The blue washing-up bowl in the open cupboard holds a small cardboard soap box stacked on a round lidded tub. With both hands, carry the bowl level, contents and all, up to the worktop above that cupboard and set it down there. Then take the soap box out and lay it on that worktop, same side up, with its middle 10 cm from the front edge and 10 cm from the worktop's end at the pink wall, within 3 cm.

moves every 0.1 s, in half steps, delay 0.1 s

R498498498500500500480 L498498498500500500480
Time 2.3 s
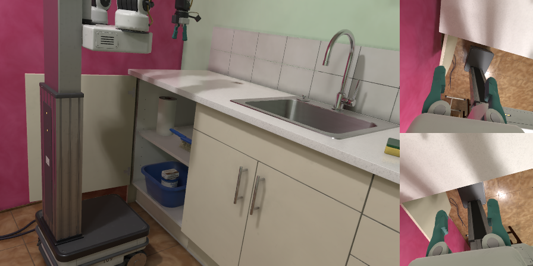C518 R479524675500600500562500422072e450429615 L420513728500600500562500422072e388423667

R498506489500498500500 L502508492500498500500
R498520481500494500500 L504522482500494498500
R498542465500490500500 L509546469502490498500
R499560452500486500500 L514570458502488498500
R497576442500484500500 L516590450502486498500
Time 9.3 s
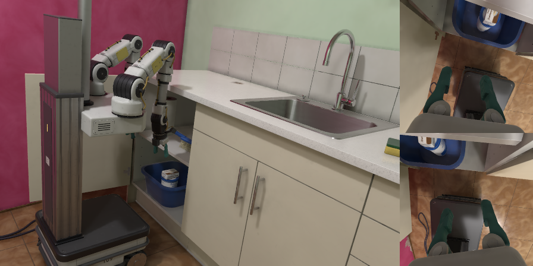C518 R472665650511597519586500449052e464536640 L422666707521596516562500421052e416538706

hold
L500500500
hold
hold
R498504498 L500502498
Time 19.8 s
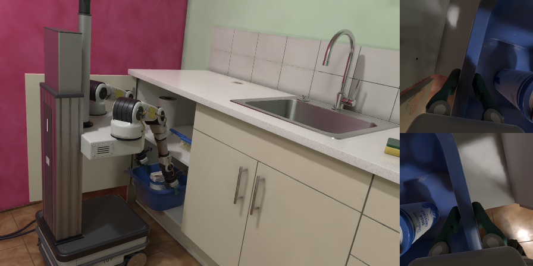C518 R495736686531591526562501421019e459615650 L443736751533591524562498422019e407614719

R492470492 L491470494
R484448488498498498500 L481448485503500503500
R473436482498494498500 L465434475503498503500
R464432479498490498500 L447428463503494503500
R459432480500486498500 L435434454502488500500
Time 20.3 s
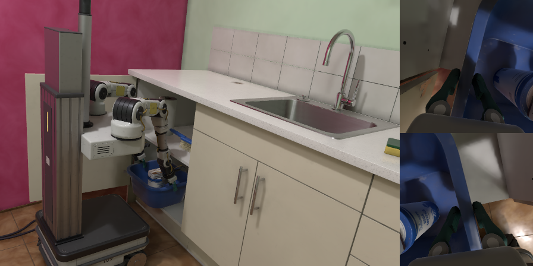C518 R491727683531592526563501423022e460606652 L437726747531592525563500423022e410604720

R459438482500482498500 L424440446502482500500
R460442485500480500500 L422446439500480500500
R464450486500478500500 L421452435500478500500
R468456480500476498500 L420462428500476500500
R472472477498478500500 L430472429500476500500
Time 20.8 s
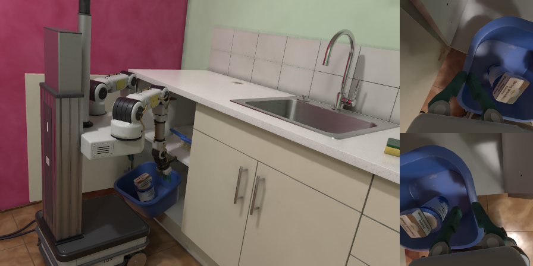C518 R481713678527591531575501434010e461589652 L419713733527591530574500433000e410588720

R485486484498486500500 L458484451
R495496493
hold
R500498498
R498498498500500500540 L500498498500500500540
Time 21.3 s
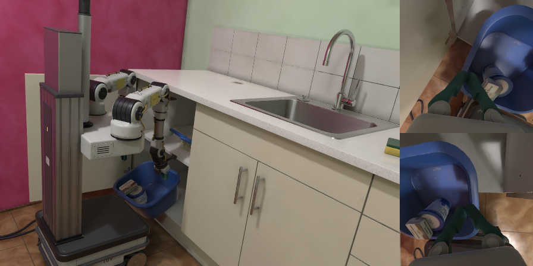C518 R479711676524591532580500440000e462585651 L412711726525591532580500440000e409586720

R494506492502502498540 L504502484502502498540
R486514482503504497540 L510506467503504497540
R477526468505508495540 L515514444503506497540
R467536456508510492540 L521520425503510495540
R464546451509510490500 L524530413506510493531
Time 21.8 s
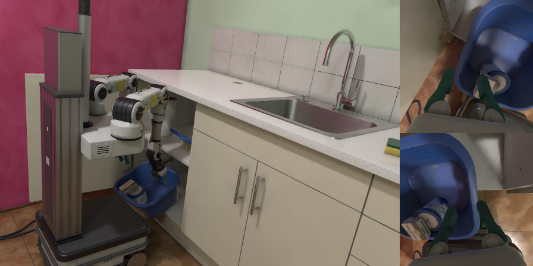C518 R475714672528590533578499437050e460588652 L414713718527590533578499437046e412589719

R464550451509512490500 L523536409506512491500
R469554456509512490500 L518544412506512491500
R474554459509512490500 L514548419504512493500
R481544467506510491500 L510544437503510495500
R485532476506506493500 L506532454503506495500
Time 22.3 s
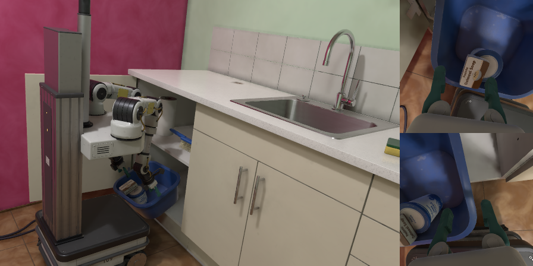C518 R468728661539585536571497430051e455605653 L419723698536587533571497430072e418608715

R491516488503504497500 L504516474
R497506493 L503504488500502498500
hold
hold
R500498500
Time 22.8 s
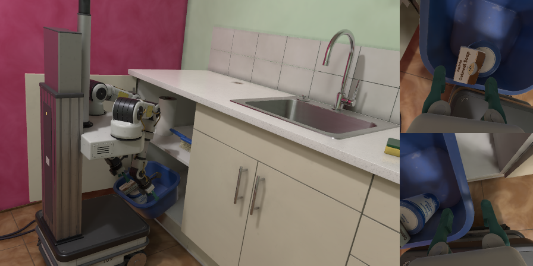C518 R467731659542583536569497428051e453611653 L420727693539586534569497428072e419615712

L502506498
L508522500
L516538502
L521550505500498500500
L523552507
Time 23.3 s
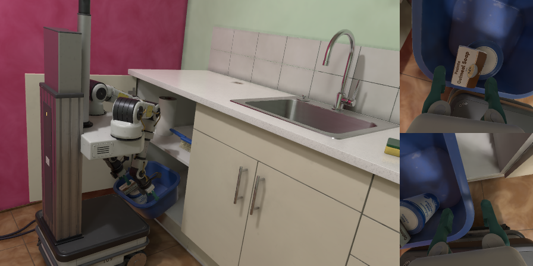C518 R467731659542583536569497428051e453611653 L422732694539586534569497428072e419618711

L520544511
L514530509
hold
L502502500
hold
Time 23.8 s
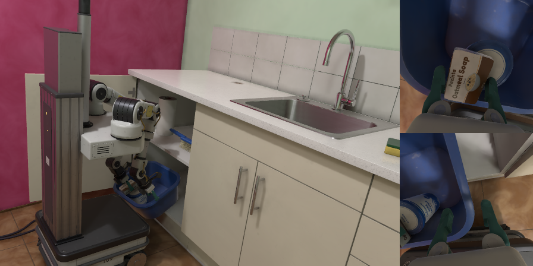C518 R467731659542583536569497428051e453611653 L426740696539586534570497429072e419625708

L500498500500500500460
L500498500500500500460
L500498500500500500460
hold
L500498498500500500460
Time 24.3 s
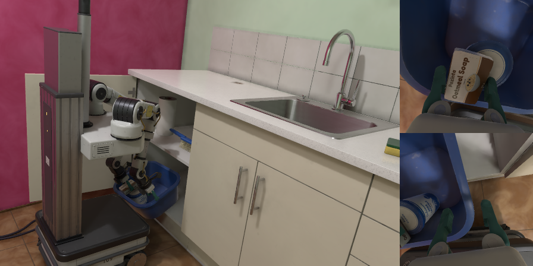C518 R467731659542583536569497428051e453611653 L426740696539586534570496429064e419624708

L500498498500500500490
L500498498500500500490
L498498500500500500490
L498498500500500500490
hold
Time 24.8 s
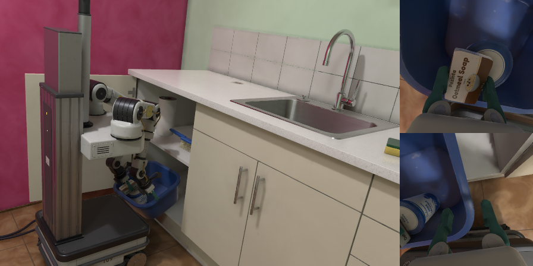C518 R467731659542583536569497428051e453611653 L426740696539586534570496429062e419624708

hold
hold
hold
L510492492
L522486486
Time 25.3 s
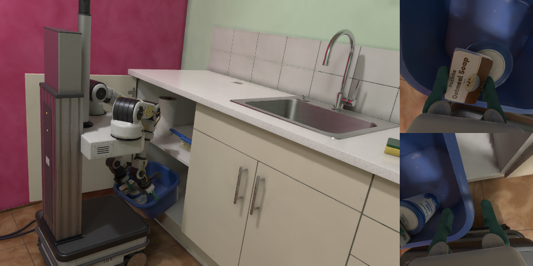C518 R467731659542583536569497428051e453611653 L426740696539586534570496429061e419624708

L535482483500502500500
L540484485
L542490487
L537498490500500500510
L524500495
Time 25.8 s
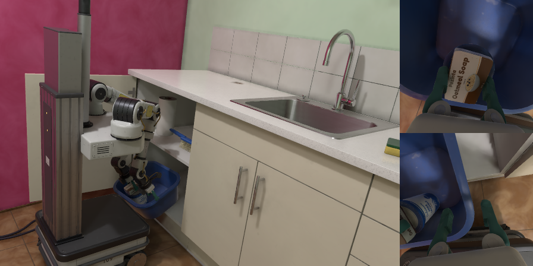C518 R467731659542583536569497428051e453611653 L434738692539586533569496428061e423622706

hold
hold
L498496498
L491482494
L482466490502500498497
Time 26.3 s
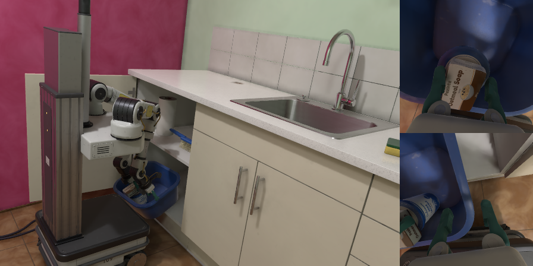C518 R467731659542583536569497428051e453611653 L436737692539586533569496428071e424621706

L466450496
L451446509503500497491
L438464537503500497500e470476532
L432486562505500497493e459488534
L431500579505500497500
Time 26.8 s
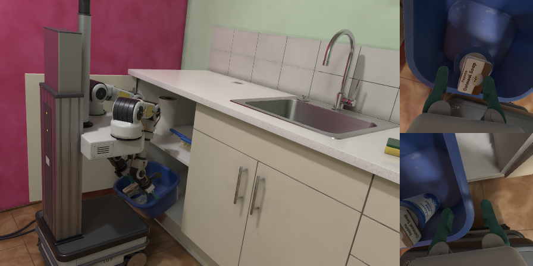C518 R467731659542583537569497428051e453611653 L426728695540585534569496428058e422615710

L433504579503500497496
L437514580
L446522576
L463526563502500500500
L477524546
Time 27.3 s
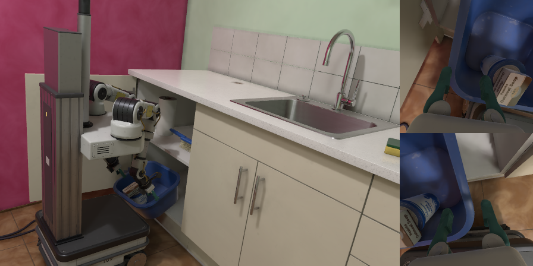C518 R467731659542583536569497428051e453611653 L411731714542583536569496428051e411615716

L490516524
L496504509
hold
hold
hold
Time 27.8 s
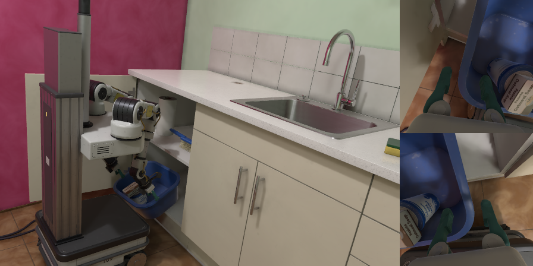C518 R467731659542583536569497428051e453611653 L409734719542583536569497428051e409617717

R505510503500500498500 L507510504500498498500
R512524511 L512524511
R519540517500500498500 L519538517
R520546519 L522542519502500498500
R519542517502500498500 L521538517
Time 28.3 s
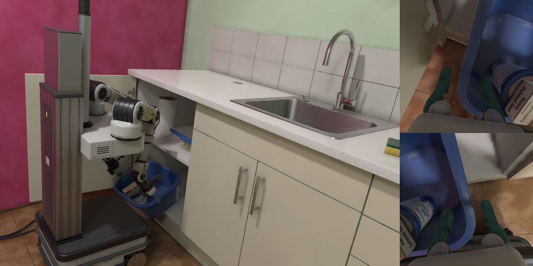C518 R469737661543583537569496428051e453615652 L411740722542583537570496428051e408621716

R515532514 L517530514
R509518506 L511516507
L503506503
hold
R500498498500500500460 L498498500500500500460
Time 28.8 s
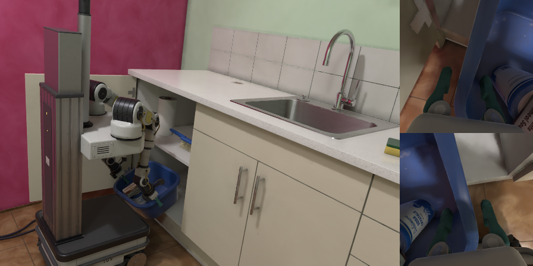C518 R472742664543582537569496428051e453622649 L414746724543582537570496428051e407626714

R500498500500500500460 L500498498500500500460
R500498500500500500460 L500498498500500500460
hold
R500498500500500500460
R500498498500500500478 L500498500500500500465
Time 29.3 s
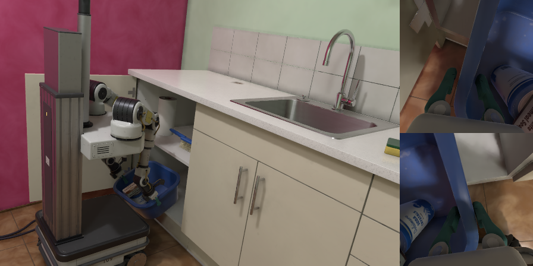C518 R472742664543582537569496428019e453621649 L414746724543582537570496428022e407626714

hold
hold
hold
hold
R502496500496500499500 L502494500501500504500
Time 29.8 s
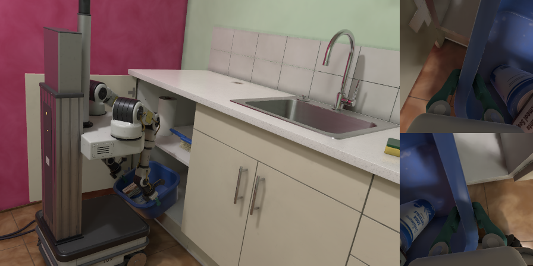C518 R472742664542582538569498428018e453622649 L414746724544582536569495428019e407626714

R503492503493500503500 L503490503498500508500
R509488506490500508500 L507484506495500513500
R514484509485500511500 L510478509492500517500
R520482513482500514500 L516474512489500520500
R521480515481502518500 L521472517486500524500
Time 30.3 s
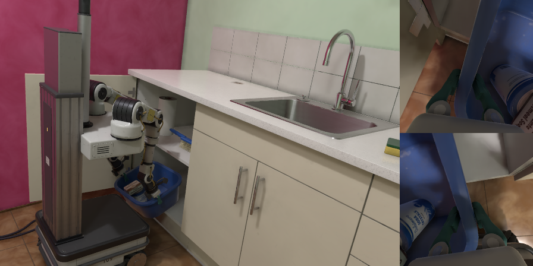C518 R474741665535588532570499428018e457617650 L416743725537588530570495428019e409621715

R523480518479502518500 L523472518486500526500
R525482518479502518500 L524472520486500526500
R523484518482500516500 L521476517488500524500
R520486513485500513500 L519478515491500521500
R515490507488500508500 L514482511494500515500
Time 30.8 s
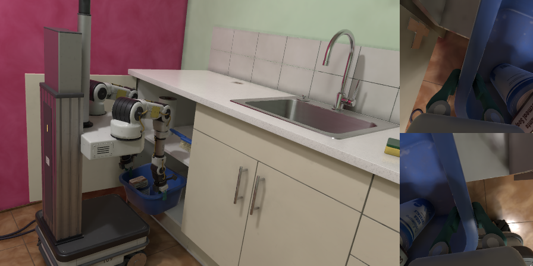C518 R479737669517597519570502428018e465609649 L421738729520597516570497429018e414610717

R509492506491500502500 L510486509500500510500
R506494501494500499500 L503490503503500507500
hold
hold
L500494500
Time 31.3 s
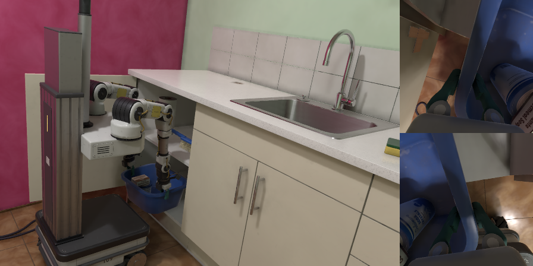C518 R481736671512598515570503429018e467608648 L422736730514598512570498429018e414607717

hold
R497488495 L498488500
R495476495 L495474497
R487458493 L485456493
R477442491497498495500 L472442487505498503500
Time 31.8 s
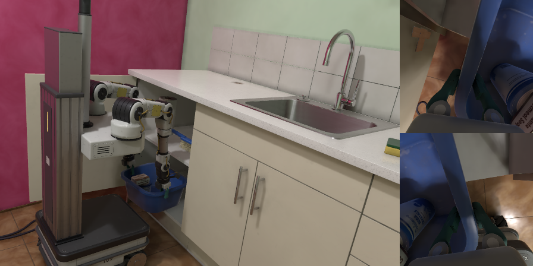C518 R480734670512598515570502428018e467607649 L422734730515598512570498429018e414605717

R464432496497494495500 L452432487503494503500
R454426512497488495500 L432426491503490503500
R451426526497482495500 L418424491503484503500
R453430534497478495500 L409430485505478503500
R462442522499474496500 L415442466505474505500
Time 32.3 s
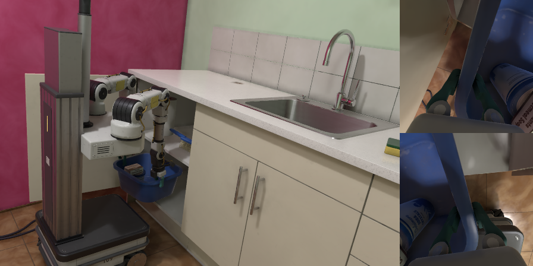C518 R471718673511598515576502435018e462591652 L407718727514598513576497435018e409590720

R473456502499472496500 L426456438503472505500
R485472476499472496500 L442470413503474507500
R493484459499476496500 L454484397503476507500
R495492450501478496500 L461492391501478506500
R492496447501480494500 L462496389501480506500
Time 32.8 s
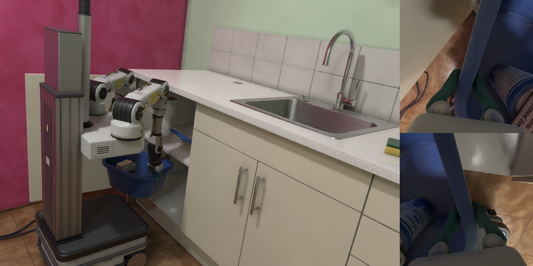C518 R466710670507598517588502453018e461582651 L393710710511598517589498454018e406585721

R483496447501480494500 L458496390499482506500
R477492448499480496500 L453496393499482506500
R468492452499480496500 L446496395499482506500
R459496456501482496500 L439496400501482506500
R448498459501482496500 L430496402501484506500
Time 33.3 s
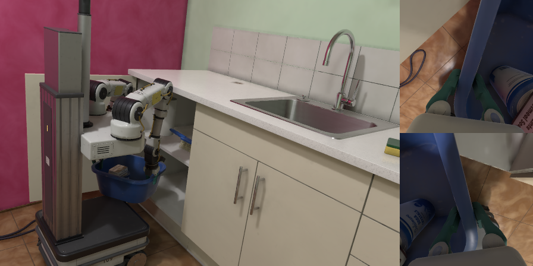C518 R461710658504598518595502469018e465581648 L382711684508598519595498470018e405601722

R443496462501482496500 L427496407499484506500
R441494464501484496500 L427496414499486506500
R444496469501486494500 L435494426499488506500
R452496475501490496500 L444494440498490508500
R463496481501492496500 L459494456498494508500
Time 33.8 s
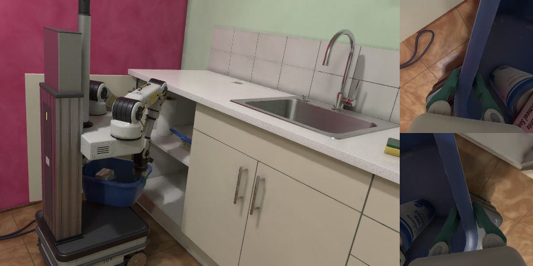C518 R448710650502598519598502483018e459583651 L366711664506598519599497484018e393624719

R476496488 L474494471
L487496485501500506500
R497494497 L495496495
hold
hold
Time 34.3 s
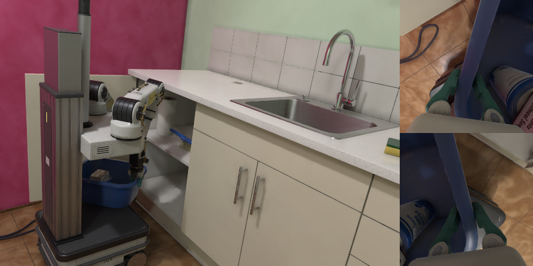C518 R444710647501598518599502485018e456584652 L361711660505598519599497486018e389630716

L498494498
R500492500 L498490498
R500486500e485488503 L498484498e506488501
R500478500e483480504 L498478498e506480499
R500470502e483472504 L498472498e504472499
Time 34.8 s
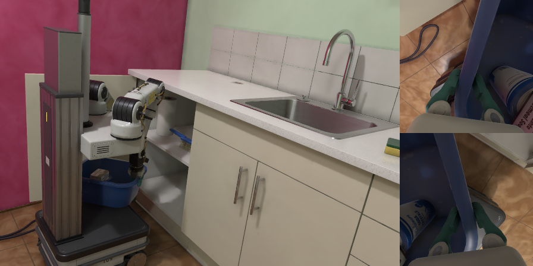C518 R443709647501598518599502485018e456583652 L361709660505598519599497486018e389630716

R500464502e485466505 L498464498e504466501
R500458500e485460503 L498456498e503460503
R500452500e485454503 L500450498e503454503
R500444500e485446503 L500444498e503450503
R500438500e484440500 L500438500e505446503
